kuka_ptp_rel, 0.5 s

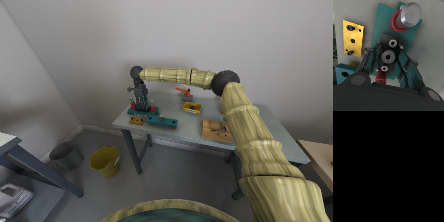R joints 102 15 81 79 103 86 -7, 819 96 917, 0 0 -100, 94 -33 0, 48. Torso joints 524. Camera 136 -9 1385, 78 -8 -62, -10 -99 0

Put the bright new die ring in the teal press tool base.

PTP_REL {A1 0.16, A2 -0.20, A3 -0.27, A4 0.00, A5 -0.30, A6 0.07, A7 0.17}
GRIP(0.0)
